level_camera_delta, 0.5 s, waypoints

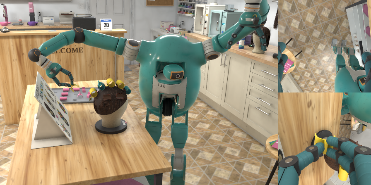R -376 503 1528, 69 70 15, 66 -70 27, 1, tips 0 -8 146, 12 11 146, -12 9 147. L 470 226 1248, 0 100 0, -100 0 9, 126, tips 0 75 145, 12 -74 147, -12 -74 147. Base. Camera 722, 1 34 94, 100 -2 0

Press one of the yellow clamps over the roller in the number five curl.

R500500500500500500499t500509496i500493498m500492497 L499500501 B500498527
